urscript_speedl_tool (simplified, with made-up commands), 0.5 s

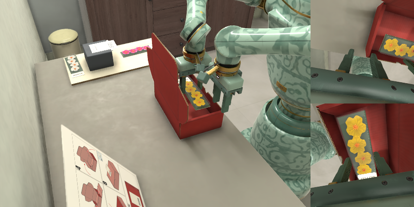R 107 598 769, 0 100 0, -94 0 -34, 54. L 181 563 642, 0 100 0, -35 0 94, 40. Base. Camera 703, -2 66 76, 100 3 0

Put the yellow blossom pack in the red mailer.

right: speedl(in_tool([0.000, -0.003, 0.148, 0.01, 0.00, 0.00]), a=5)
right: rq_move(89)
left: speedl(in_tool([0.000, 0.000, 0.000, 0.00, 0.00, 0.00]), a=5)
left: rq_move(162)
set_base([0.000, 0.000, 0.000])
